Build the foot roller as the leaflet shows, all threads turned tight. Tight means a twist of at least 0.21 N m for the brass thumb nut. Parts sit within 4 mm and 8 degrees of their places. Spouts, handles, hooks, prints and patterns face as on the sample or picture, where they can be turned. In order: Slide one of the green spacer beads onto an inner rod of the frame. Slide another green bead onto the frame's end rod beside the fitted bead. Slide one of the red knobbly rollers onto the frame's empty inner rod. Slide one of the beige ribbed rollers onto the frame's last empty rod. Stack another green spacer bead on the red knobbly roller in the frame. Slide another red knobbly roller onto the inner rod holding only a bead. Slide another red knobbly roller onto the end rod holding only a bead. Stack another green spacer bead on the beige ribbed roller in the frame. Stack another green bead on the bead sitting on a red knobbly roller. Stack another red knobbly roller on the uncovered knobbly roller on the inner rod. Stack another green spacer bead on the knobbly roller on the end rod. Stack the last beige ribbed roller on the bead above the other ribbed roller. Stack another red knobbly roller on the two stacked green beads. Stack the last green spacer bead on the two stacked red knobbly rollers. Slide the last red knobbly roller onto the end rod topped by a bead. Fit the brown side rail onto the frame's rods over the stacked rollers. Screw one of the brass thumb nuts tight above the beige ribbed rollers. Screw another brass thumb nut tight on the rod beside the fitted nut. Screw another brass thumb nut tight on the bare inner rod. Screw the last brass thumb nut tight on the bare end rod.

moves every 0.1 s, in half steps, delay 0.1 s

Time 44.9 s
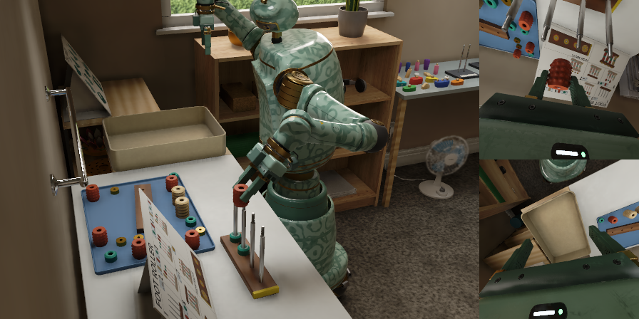C528 R469636714500600500515500401110e469602783 L500677526438575476535499406042e591658576

L531504489
L513502495
L505500497
hold
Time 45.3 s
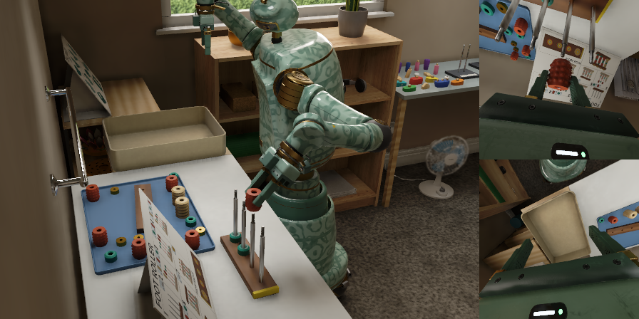C528 R469636714500600500515500401110e469602783 L506678523438575476535499406042e594659579

hold
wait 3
L499508503
L498518504501502497500
L498532504
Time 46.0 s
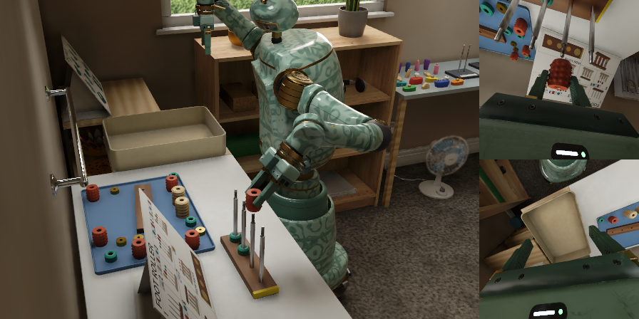C528 R469636714500600500515500401110e469602783 L506678523438575476535499406042e594659579

L498542501e504520507
L500550500e501526506
L502554499e505524509
L503562501e506524510
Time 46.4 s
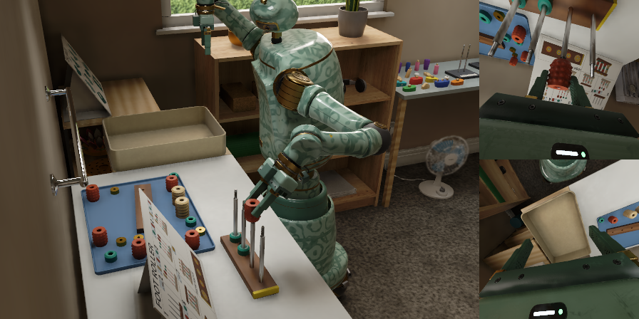C528 R469636714500600500515500401110e469602783 L506687524439576477534499406042e594663580

Re498504501 L501574502e504530511
L500582500e500536512
L501584502e499530510
L501584502e496532509
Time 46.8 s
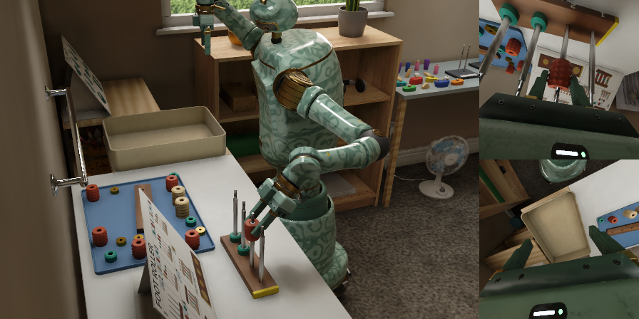C528 R469636714500600500515500401110e469602783 L506703523439576477534499406042e595669582

L499580503e497532511
L499564503e495526507
L501546502e496518505
L501530502e498512504
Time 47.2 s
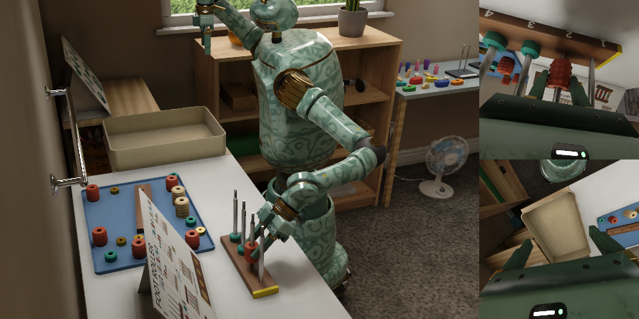C528 R469636714500600500515500401110e469602783 L506721524438575477534499406042e594677584

L500518500
L500508500
hold
hold
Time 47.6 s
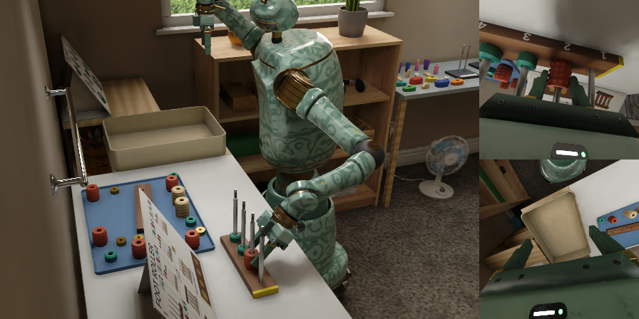C528 R469636714500600500515500401110e469602783 L506725524439576477534499406042e593678584

hold
L501498502500500500510
L501498502500500500508
hold
L500498500
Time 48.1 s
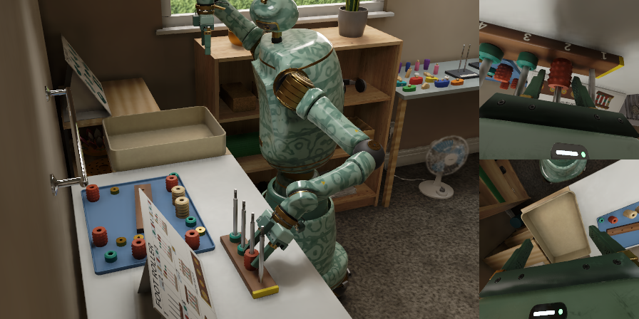C528 R469636714500600500515500401110e469602783 L506725524439576477534499406050e593678584

hold
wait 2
L507490501
L514478504
L526458509
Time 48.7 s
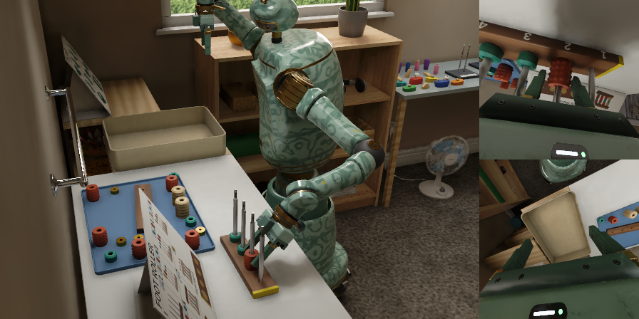C528 R469636714500600500515500401110e469602783 L507724524439576477534499406050e594676585

L535438513e530480520
L533420522e533474522
L524408535e535464521
Re500500500 L504408548e529458515
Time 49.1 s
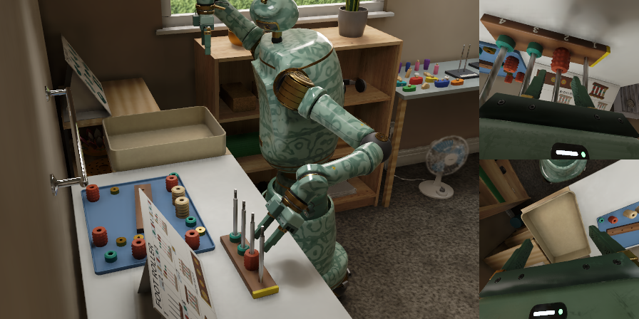C528 R469636714500600500515500401110e469602783 L513709528439576477534499406050e601670589

L487412558e521458509
L470420565e511458499
L460426567e500456488
L452430569e495458482
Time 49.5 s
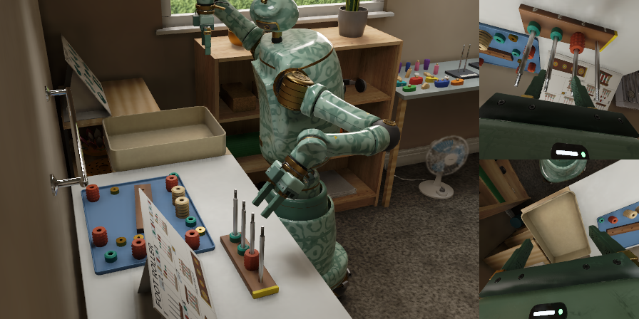C528 R469636714500600500515500401110e469602783 L510691540439576476535499406050e604661589

L448436571503504501504e480458472
L436456569510510497500e460460454
L422478565515516494504e443462440
L413506558517524493500e430476437
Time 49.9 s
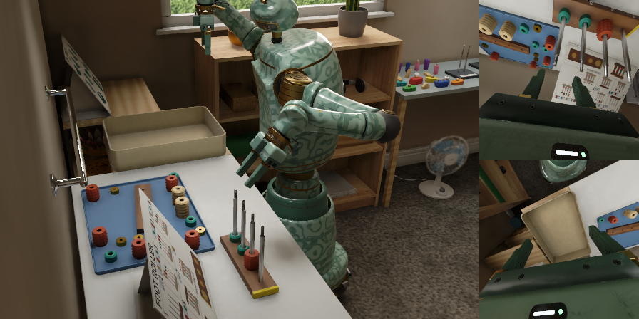C528 R469636714500600500515500401110e469602783 L499680553440577480532501405054e600654583

L412526557515532494500e425492441
L416532559507536501500e427502452
L424534564498536505500e435506463
L429532566495536507500e438506468
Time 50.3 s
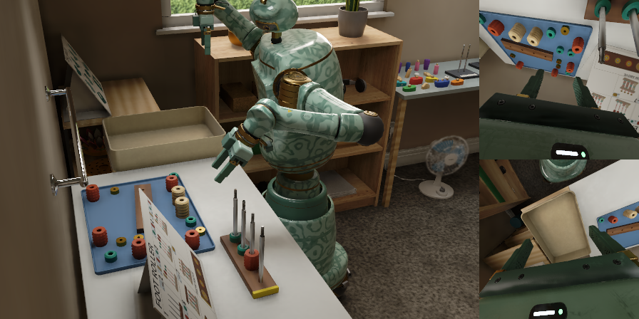C528 R469636714500600500515500401110e469602783 L478685568440580503508509401058e581651569

L430532567494536510500
L431538565493536511500
L434550563492534509500
L444566555493530508500
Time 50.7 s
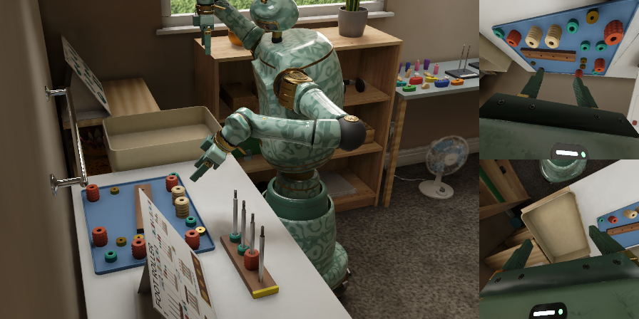C528 R469636714500600500515500401110e469602783 L465692580438577514483505402058e570651564

L455578546495526507500
L471580530497516506500
L486574515498508504500
L496556505499504503500
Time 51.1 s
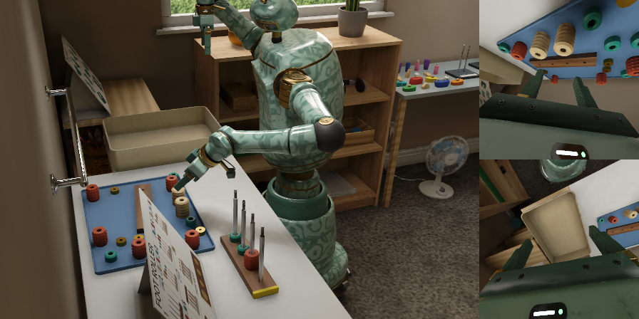C528 R469636714500600500515500401110e469602783 L454708591438575523466501406058e556651561

L501534502
L502516499
hold
hold
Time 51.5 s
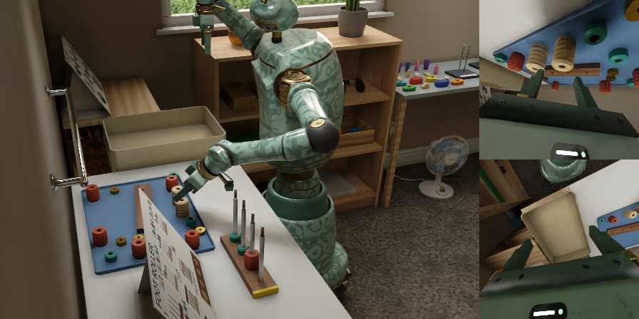C528 R469636714500600500515500401110e469602783 L454717591438575524464500407058e553651560

hold
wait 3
L500504500
L500514500498502501500
L500528500
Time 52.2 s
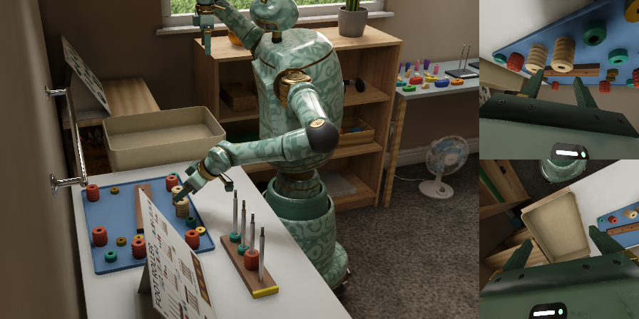C528 R469636714500600500515500401110e469602783 L453717591438575524464500407058e553651560

L500536500
L500534500
L500524500
L502516499
